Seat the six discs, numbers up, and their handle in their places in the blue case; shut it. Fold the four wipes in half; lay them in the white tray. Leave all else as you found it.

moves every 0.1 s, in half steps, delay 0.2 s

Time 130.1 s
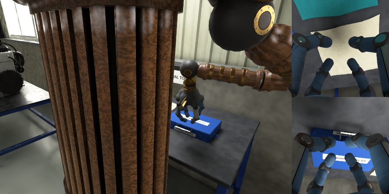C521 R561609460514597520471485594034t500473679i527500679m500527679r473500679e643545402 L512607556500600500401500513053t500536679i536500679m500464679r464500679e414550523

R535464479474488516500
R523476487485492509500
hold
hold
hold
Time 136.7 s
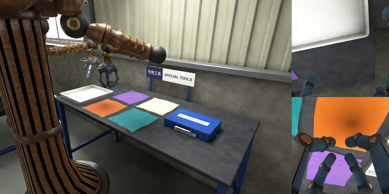C521 R433601573500600500461500592035t500473679i528500679m500528679r472500679e517536511 L377607673500600500401500512195t500610679i647500657m500391679r354500657e279550639

Rt500440497i598500473m500566496r402500472
Rt500456493m500546492
Rt500478494
Rt500489497i511500491r489500491
hold
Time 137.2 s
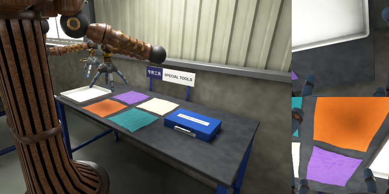C521 R433601573500600500461500592189t500396681i640500663m500604681r360500663e517536511 L377607673500600500401500512195t500609679i646500657m500390679r354500657e279550639

hold
Rt500501500
R502500495500502500500t500509500m500495500 L502498490500496500500t500495500m500505500e502496504
R502506490500508500500t500513500m500490500 L506502471500486500500t500490500m500510500e499488507
R505510487500512500500t500511500m500488500 L510504454500480500500t500488500m500512500e498490505
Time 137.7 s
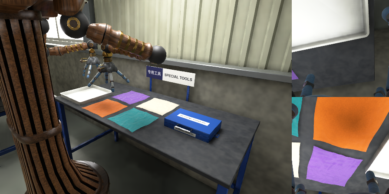C521 R433601573500600500461500592195t500390679i646500658m500609679r354500658e517536511 L377607673500600500401500512195t500609679i646500657m500391679r354500657e279550639

R507510486500514500500t500508500m500489500 L512504448500476500500t500491500m500511500e504506498
R507510486500514500500t500506500m500489500 L512504448500476500500t500493500m500511500e506512495
R504512485500514500500t500505500m500488500 L512506448500476500500t500495500m500511500e503500503
R505512487500514500500t500505500m500488500 L512506448500476500500t500495500m500512500e503492507
R507512486500514500500t500506500m500488500 L512506450500476500500t500494500m500512500e507506501
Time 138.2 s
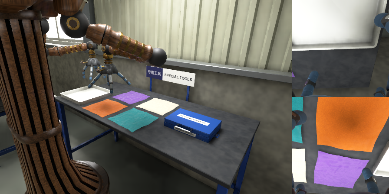C521 R435604570500600500473500596165t500407679i646500658m500591679r354500658e517539507 L380608661500600500400500491166t500594679i646500657m500408679r354500657e278550639

R507510486500514500500t500507500m500488500 L512504448498478501500t500493500m500512500e510514498
R506510484502512499500t500508500m500488500 L512504448498478501500t500492500m500512500e509502505
R507510486502512499500t500508500m500488500 L512504448500476500500t500492500m500512500e509492511
R505512487500514500500t500508500m500488500 L511506451500476500500t500492500m500512500e510508502
R505512487500514500500t500508500m500488500 L510506449499476498500t500492500m500512500e514514498
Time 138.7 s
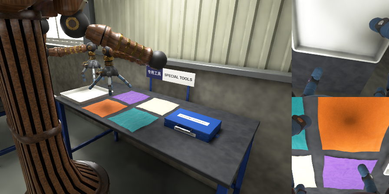C521 R436607566500600500485500599136t500417679i646500658m500573679r354500658e517542502 L383610648500600501405500469137t500583679i646500657m500426679r354500657e279550640

R505510487500514500500t500509500m500488500 L512506448499476498500t500491500m500512500e513502505
R506510484500514500500t500508500m500488500 L512504450498478501500t500491500m500512500e517494514
R506512484500514500500t500511500m500488500 L512504448498478501500t500490500m500512500e520510504
R507512486500514500500t500512500m500488500 L512506448500476500500t500488500m500512500e519518498
R507510486500514500500t500512500m500488500 L512506448500476500500t500488500m500512500e519506507
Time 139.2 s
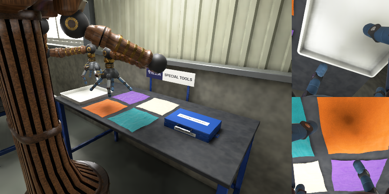C521 R438611563500600500499500600106t500430679i646500658m500555679r354500658e517546497 L386612635500600500415500448106t500570679i646500657m500444679r354500657e282550641

R504510485500512500500t500513500m500488500 L511506451500476500500t500488500m500512500e521498512
R504512485500512500500t500513500m500489500 L510506449498478501500t500487500m500512500e522504510
R507512486500514500500t500513500m500494500 L512504448498478501500t500487500m500506500e526502513
R508510488500514500500t500513500m500495500 L512504448500476500500t500487500m500505500e528500513
R505510487500514500500t500510499m500499499 L511506451500476500500t500487500e525514502
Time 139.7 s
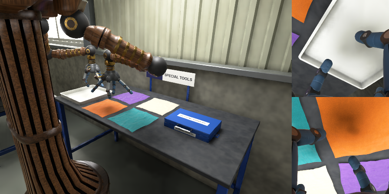C521 R439614560500600500512500599068t500450679i646500658m500538679r354500658e516549491 L389614622500600500429500430069t500550679i646500657m500462679r354500657e287553642

R504512485500514500500t500506498i499500501m500490497r502500502 L511506451499476498500t500495498i499500501m500509497r501500501e526524495
R505512487500514500500t500502500i500500499m500499500r499500500 L512506448499476498500t500498500i499500500m500501500r500501500e528512505
R505510487500514500500t500502500m500499500 L512506448500476500500t500497500r500501500e534504511
R507510486500514500500t500509497i498500502m500491496r504500503 L510506449500478500500i501500499m500497501r500500499e536510506
R507512486500514500500t500503500i503500497m500502501r501500500 L510506449500478500500i503500497e536508508
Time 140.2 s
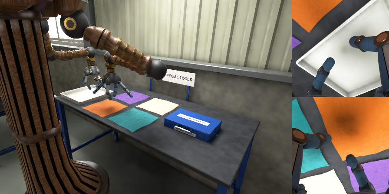C521 R441617557500600500525500597050t500462679i644500659m500532678r354500657e515552485 L392616609500600500447500415051t500538679i644500659m500468678r354500658e294556643

R505512487500514500500i503500497r498500498 L510508456500480500500i503500497r499499499e537502509
R505510487502514499500i505500496r495500496 L510514465i505500496r497500497e530506504
R503512488500510500500i503500497 L512522473r497500497e522514496
R501516493i505500496r496500496 L512524477i505500496r496500496e519518493
R499520498i505500496m500501500r498500498 L510524478i504500497e517516494
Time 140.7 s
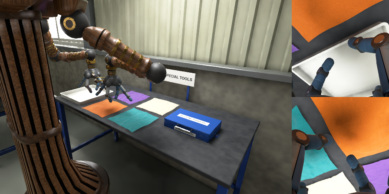C521 R443621554500600500538500593049t500466679i642500661m500534679r357500660e514555479 L395619597500600501461501408049t500535679i642500661m500466679r357500661e303557645

R499522498 L510524478i501500498r495500496
R499522498i502500498 L512522477
R499522498 L512522477i501500499r496500496
R499522498 L510524478i505500496r499500499
R499522498 L510524478i505500496
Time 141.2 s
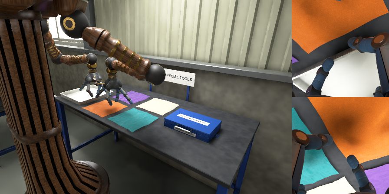C521 R443627553500600500538500592050t500465679i646500657m500535679r354500658e513557477 L399626592500600500461500408049t500535679i642500661m500466679r355500658e308562643

R499520498 L512522477i502500498
R499520498 L512522477
R499518498 L509520481i501500499
R499510498
hold
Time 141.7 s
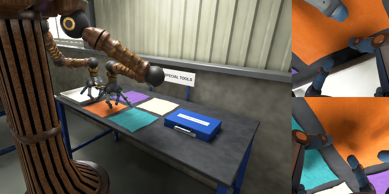C521 R443633553500600500538500592050t500465679i646500658m500535679r354500658e512559476 L402633586500600500461500408049t500535679i644500660m500466679r354500658e313567640

hold
hold
L499500498
hold
R496498502
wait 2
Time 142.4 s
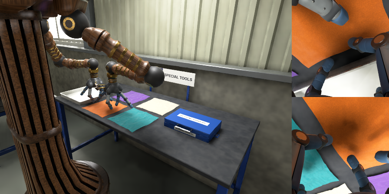C521 R443634553500600500538500592050t500465679i646500658m500535679r354500658e512559476 L402634585500600500461500408049t500535679i645500659m500466679r354500658e314568640

hold
R499510498 L499508498
R499520498 L499520498
R499524498 L497524499
R499522498 L497522499
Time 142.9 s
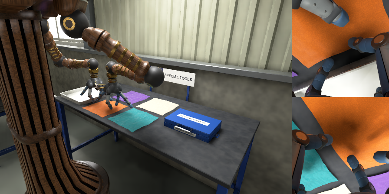C521 R443634554500600500538500592050t500465679i646500658m500535679r354500658e511560476 L402634585500600500461500408049t500535679i645500659m500466679r354500658e314568640

R499518498 L499518498
R497512499502502499500 L499512498
R497508499 L499510498500498500500
R499508498500500500500 L499508498
L499504498
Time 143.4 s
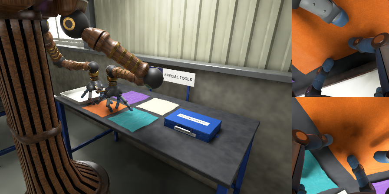C521 R443640554500600500539500592050t500465679i646500658m500535679r354500658e510561475 L402640585500600500461500408049t500535679i645500659m500466679r354500658e313569639

hold
hold
Rt500505500m500495500 Lt500495500i501500499m500505500
hold
Rt500505500m500494500 Lt500495500m500505500
Rt500505500m500494500 Lt500495500m500506500
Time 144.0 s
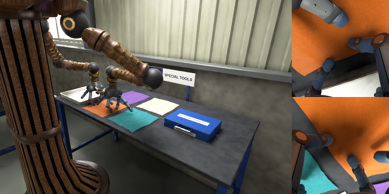C521 R443641554500600500539500592050t500466679i646500658m500535679r354500658e510562475 L402641585500600500461500408049t500534679i645500659m500466679r354500658e313570638

Rt500505500m500494500 L497500499t500495500m500506500
Rt500505500m500494500 Lt500495500m500506500
Rt500505500m500493499 Lt500495500m500507499
Rt500505500m500493499 Lt500495500m500502499
Rt500505500m500493499 Lt500495500
